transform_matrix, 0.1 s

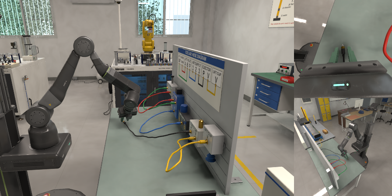R 508 153 33, -20 59 -78, 95 32 0, 28. Base. Camera 540 -1083 570, 9 95 -31, 100 -9 0
matrix: -0.250 0.946 -0.204 0.508 0.737 0.323 0.594 0.153 0.628 -0.002 -0.779 0.033; gripper: 0.028
base: 0.000 0.000 0.000

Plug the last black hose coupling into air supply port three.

matrix: -0.251 0.947 -0.201 0.507 0.737 0.322 0.594 0.154 0.627 0.001 -0.779 0.018
